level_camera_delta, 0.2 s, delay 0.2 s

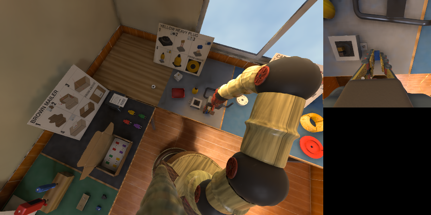R 337 913 324, 0 100 0, 93 0 -36, 17. Base. Camera 1720, 0 93 36, 100 0 0

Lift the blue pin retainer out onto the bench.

R500500500500500500515 B500500500
